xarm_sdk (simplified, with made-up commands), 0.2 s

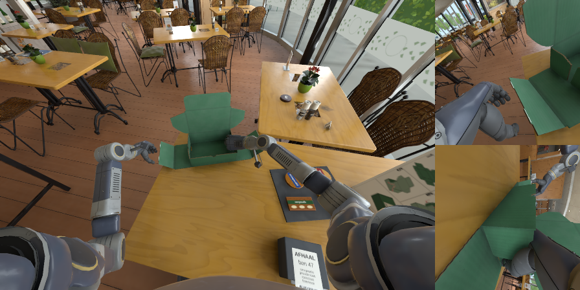R 609 -104 26, 71 6 -70, -8 100 0, 0, tips 12 36 124, 21 47 125, 2 49 124, -12 49 121, -27 54 109. L 535 301 44, 2 -25 -97, -99 -10 1, 52, tips 15 -14 124, 21 -80 126, 4 -80 125, -12 -81 122, -28 -82 109. Base. Head -3 52. Camera 107 -3 657, 62 -3 -78, -5 -100 0
right.set_servo_cartesian([609.4, -103.6, 26.4, 180.0, 45.5, -175.2])
right.set_gripper_position(0)
right.move_thumb(11.8, 36.5, 124.0)
right.move_index(21.2, 47.5, 124.7)
right.move_middle(2.1, 48.8, 124.3)
right.move_ring(-12.1, 49.3, 121.1)
right.move_little(-26.9, 53.5, 108.6)
left.set_servo_cartesian([534.7, 301.0, 44.3, 179.6, -14.3, -84.0])
left.set_gripper_position(457)
left.move_thumb(15.1, -13.6, 124.4)
left.move_index(20.9, -80.0, 125.6)
left.move_middle(3.8, -80.3, 125.2)
left.move_ring(-12.2, -81.1, 121.5)
left.move_little(-27.7, -82.5, 109.5)
base.move(0.0, 0.0, 0.0)
head.move(-2.9, 51.6)

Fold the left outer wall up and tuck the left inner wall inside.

right.set_servo_cartesian([608.1, -102.1, 18.4, 179.8, 48.3, -174.8])
right.set_gripper_position(4)
right.move_thumb(20.8, 80.0, 98.7)
right.move_index(17.7, 23.6, 111.7)
right.move_middle(4.6, 39.9, 119.7)
right.move_ring(-11.4, 45.3, 119.0)
right.move_little(-27.0, 53.5, 108.6)
left.set_servo_cartesian([536.9, 298.3, 39.2, 179.6, -15.0, -84.0])
left.set_gripper_position(461)
left.move_thumb(15.0, -13.3, 124.4)
left.move_middle(3.7, -80.2, 125.2)
left.move_ring(-12.2, -81.0, 121.5)
left.move_little(-27.6, -83.0, 109.7)
base.move(0.0, -0.1, 0.0)
head.move(-2.8, 51.5)
